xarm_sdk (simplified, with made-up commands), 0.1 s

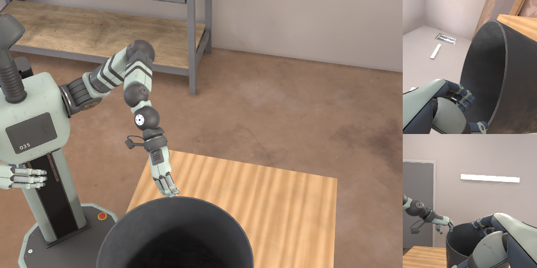R 487 -62 643, -15 80 -59, 86 40 32, 81, tips 13 -10 103, 18 89 104, 3 90 105, -11 90 102. L 620 250 501, 37 24 -90, -84 50 -21, 36, tips 13 -15 104, 17 -64 105, 3 -64 105, -10 -64 102. Camera 1346 -90 1552, -59 36 -72, 53 85 -1
right.set_servo_cartesian([487.0, -62.0, 642.8, 151.6, -48.2, 136.7])
right.set_gripper_position(850)
right.move_thumb(12.5, -10.3, 103.3)
right.move_index(17.8, 89.0, 104.3)
right.move_middle(3.3, 89.6, 105.3)
right.move_ring(-10.6, 89.9, 102.2)
left.set_servo_cartesian([619.6, 250.0, 500.7, -167.0, 22.6, -115.6])
left.set_gripper_position(382)
left.move_thumb(12.6, -15.0, 104.0)
left.move_index(17.5, -63.9, 105.1)
left.move_middle(3.5, -63.8, 105.3)
left.move_ring(-10.5, -64.1, 102.5)

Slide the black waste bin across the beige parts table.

right.set_servo_cartesian([487.1, -61.9, 642.8, 151.5, -48.1, 136.7])
left.set_servo_cartesian([622.3, 253.3, 485.0, -166.9, 22.6, -115.6])
left.set_gripper_position(335)
left.move_thumb(12.6, -16.0, 104.0)
left.move_index(17.5, -62.9, 105.1)
left.move_middle(3.4, -61.8, 105.3)
left.move_ring(-10.5, -62.1, 102.5)
